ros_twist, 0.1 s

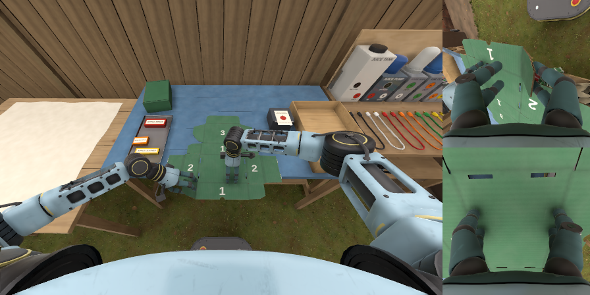R 457 -47 815, 0 0 -100, -100 2 0, 112, tips 18 -66 131, 19 66 131, -19 67 131, -19 -66 131. L 351 135 857, -1 -60 -80, 1 80 -60, 44, tips 19 30 131, 19 -30 131, -19 -30 131, -19 31 132. Base. Head 0 54. Camera 125 2 1445, 58 0 -81, 0 -100 0

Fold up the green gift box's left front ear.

right_twist: {linear: {x: 0.000, y: 0.000, z: 0.000}, angular: {x: 0.00, y: 0.00, z: 0.00}}
right_gripper: {position: 0.112}
right_thumb: {thumb_x: 0.000, thumb_y: 0.000, thumb_z: 0.000}
right_index: {index_x: 0.000, index_y: 0.000, index_z: 0.000}
right_middle: {middle_x: 0.000, middle_y: -0.005, middle_z: 0.011}
right_ring: {ring_x: 0.000, ring_y: 0.000, ring_z: 0.000}
left_twist: {linear: {x: -0.003, y: -0.090, z: 0.021}, angular: {x: 0.67, y: 0.01, z: -0.01}}
left_gripper: {position: 0.043}
left_thumb: {thumb_x: 0.000, thumb_y: 0.000, thumb_z: 0.000}
left_index: {index_x: 0.000, index_y: 0.000, index_z: 0.000}
left_middle: {middle_x: 0.000, middle_y: 0.000, middle_z: 0.000}
left_ring: {ring_x: 0.000, ring_y: 0.000, ring_z: 0.000}
cmd_vel: {linear: {x: 0.000, y: 0.000}, angular: {z: 0.00}}
head: {pan: 0.00, tilt: 0.00}
